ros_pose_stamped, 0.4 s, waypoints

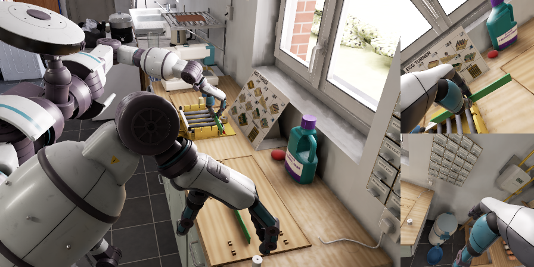R 622 -423 478, 0 0 -100, 100 0 0, 119, tips 21 -14 152, 30 130 154, 6 130 155. L 486 618 150, 0 0 -100, -93 -36 0, 0, tips 22 -47 153, 30 -66 154, 6 -67 154. Base. Camera 644 -823 922, -14 84 -52, 99 17 1
right_pose: {position: {x: 0.6217, y: -0.4230, z: 0.4779}, orientation: {x: -0.707, y: -0.707, z: -0.001, w: 0.002}}
right_gripper: {position: 0.1190}
right_thumb: {thumb_x: 0.0213, thumb_y: -0.0135, thumb_z: 0.1519}
right_index: {index_x: 0.0299, index_y: 0.1296, index_z: 0.1536}
right_middle: {middle_x: 0.0058, middle_y: 0.1303, middle_z: 0.1545}
left_pose: {position: {x: 0.4856, y: 0.6181, z: 0.1501}, orientation: {x: -0.824, y: 0.566, z: -0.002, w: 0.001}}
left_gripper: {position: 0.0000}
left_thumb: {thumb_x: 0.0217, thumb_y: -0.0474, thumb_z: 0.1527}
left_index: {index_x: 0.0302, index_y: -0.0662, index_z: 0.1544}
left_middle: {middle_x: 0.0064, middle_y: -0.0670, middle_z: 0.1543}
base: {forward: 0.0000, left: 0.0000, turn_left: 0.000}

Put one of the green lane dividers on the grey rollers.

right_pose: {position: {x: 0.6219, y: -0.4233, z: 0.4782}, orientation: {x: -0.707, y: -0.707, z: 0.000, w: 0.002}}
right_thumb: {thumb_x: 0.0213, thumb_y: -0.0134, thumb_z: 0.1520}
right_index: {index_x: 0.0300, index_y: 0.1295, index_z: 0.1536}
right_middle: {middle_x: 0.0057, middle_y: 0.1302, middle_z: 0.1545}
left_pose: {position: {x: 0.4288, y: 0.7229, z: 0.1618}, orientation: {x: -0.824, y: 0.566, z: 0.002, w: 0.002}}
left_thumb: {thumb_x: 0.0247, thumb_y: -0.0634, thumb_z: 0.1467}
left_index: {index_x: 0.0294, index_y: -0.0558, index_z: 0.1502}
left_middle: {middle_x: 0.0066, middle_y: -0.0614, middle_z: 0.1518}
base: {forward: 0.0001, left: -0.0001, turn_left: 0.000}
